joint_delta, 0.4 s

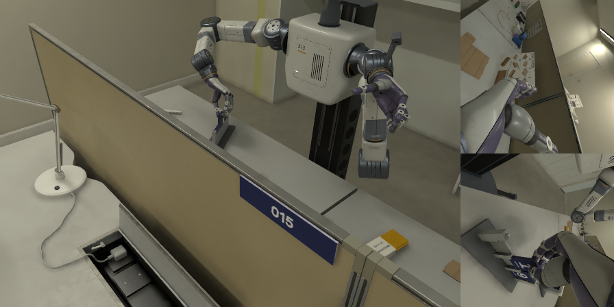R joints 54 78 -64 126 114 -55 -103, 400 -202 862, 48 28 -83, -58 81 -6, 1, tips 17 41 123, 22 58 123, 4 57 122, -12 65 122, -28 67 109. L joints 40 29 17 137 -6 -104 112, 487 464 1197, 100 6 2, 5 -96 26, 96, tips 15 12 123, 21 -106 124, 4 -106 125, -13 -107 122, -28 -104 102. Torso joints 603. Base. Camera 1296 855 1626, -55 -61 -57, -75 66 1

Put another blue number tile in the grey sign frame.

R489497494496493510491499t501514494i499494498m500494497l500500500 B500500500
